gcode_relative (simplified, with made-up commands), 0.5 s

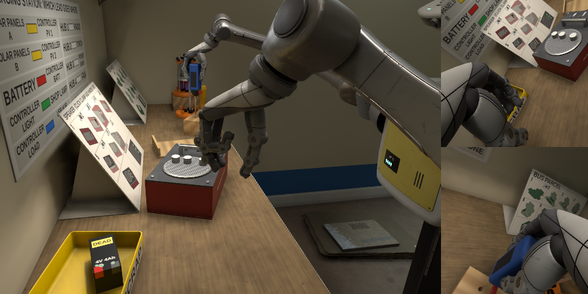R 635 -682 1067, 1 2 -100, 92 -38 0, 36, tips 14 23 134, 24 75 135, 7 75 135, -12 74 131. L 564 193 1064, 0 0 -100, -82 57 0, 33, tips 15 -26 134, 26 -76 135, 7 -76 135, -11 -44 71. Base. Camera 615 645 1271, -7 -93 -36, -100 6 2

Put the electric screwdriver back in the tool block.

T1 G91 G1 X0.7 Y-2.0 Z-26.8 A0.0 B0.0 C0.0 S20.6
T2 G91 G1 X0.0 Y0.0 Z0.0 A0.0 B0.0 C0.0 S33.6
